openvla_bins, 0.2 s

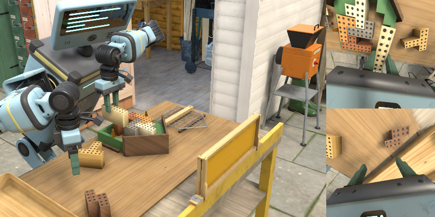R -262 158 1070, 1 91 42, 34 39 -85, 83. L -196 -4 1398, 1 90 43, -65 33 -69, 28. Base. Camera 754, -1 -91 -42

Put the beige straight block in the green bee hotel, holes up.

128 128 128 128 128 128 193 126 130 124 128 122 125 40 128 128 128
